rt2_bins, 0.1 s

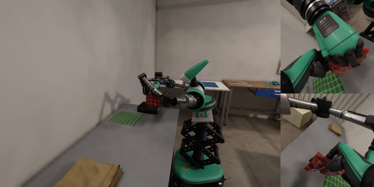R 412 196 274, -1 4 -100, 1 100 4, 0, tips 15 40 123, 16 56 126, 3 55 125, -13 52 123, -27 51 109. L 511 195 272, 0 2 -100, -4 100 2, 0, tips 12 -47 121, 18 -59 126, 4 -52 123, -12 -50 121, -28 -52 110. Base. Camera 41 1440 681, 38 -88 -29, -92 -40 -1

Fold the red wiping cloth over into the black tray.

0 128 128 99 128 128 128 255 128 128 128 128 128 128 128 128 128 128 128 128 128 128 128 128 128 99 128 128 128 255 128 128 128 128 128 128 128 128 128 128 128 128 128 128 128 128 128 128
